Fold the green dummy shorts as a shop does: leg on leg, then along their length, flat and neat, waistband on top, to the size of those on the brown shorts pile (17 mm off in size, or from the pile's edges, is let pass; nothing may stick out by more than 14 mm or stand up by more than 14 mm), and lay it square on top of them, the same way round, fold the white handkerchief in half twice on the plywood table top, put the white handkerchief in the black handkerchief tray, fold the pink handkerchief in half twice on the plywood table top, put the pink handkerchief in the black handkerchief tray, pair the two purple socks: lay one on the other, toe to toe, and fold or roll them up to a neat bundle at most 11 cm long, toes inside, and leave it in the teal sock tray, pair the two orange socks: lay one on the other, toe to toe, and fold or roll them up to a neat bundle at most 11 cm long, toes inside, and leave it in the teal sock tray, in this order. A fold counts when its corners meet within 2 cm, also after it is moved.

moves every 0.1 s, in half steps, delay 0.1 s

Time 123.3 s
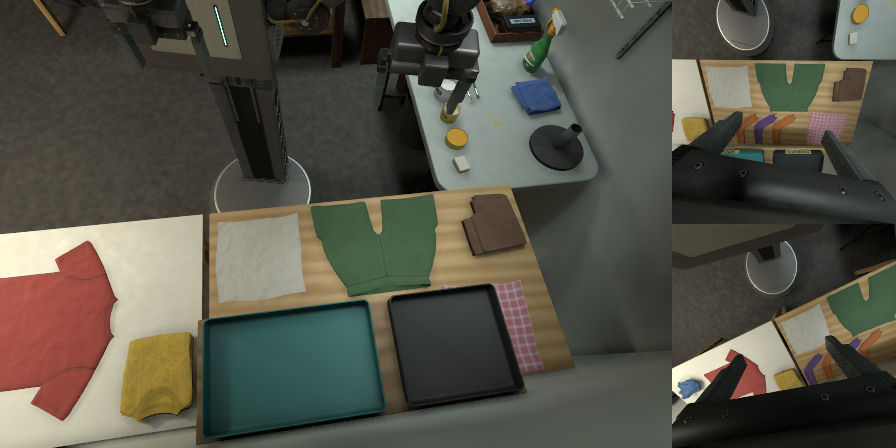C568 R429627375500600500600500492110e364548395 L534616349500600500600500492110e536551413

hold
B500500503
B500500510
B500500520
L502500501 B500500531
B500500541
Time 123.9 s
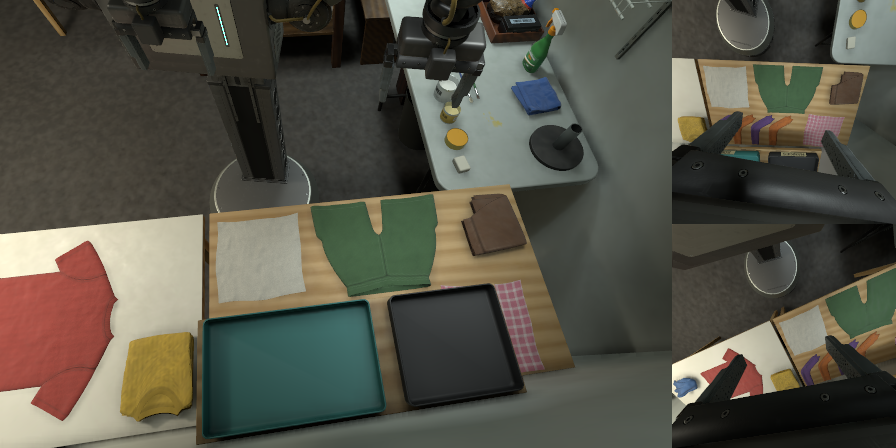C568 R431627375500600500600500496110e366548393 L537616353500600500600500496110e538551416

L503500503 B500500549
L503500503 B500500557
B500500563
R500500502 B500500569
B500500574
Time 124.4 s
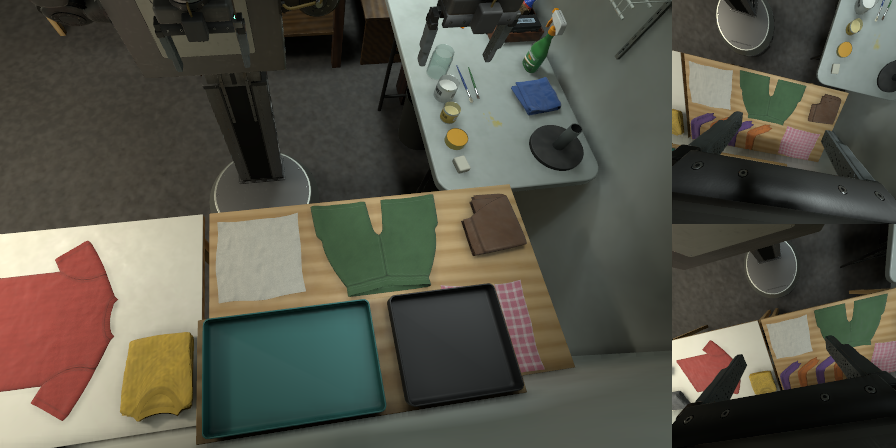C568 R448627378500600500599500517110e379548383 L556616379500600500599500516110e543551439

B500500578
L501500504 B500500580
B500500580
B500500580
B500500579
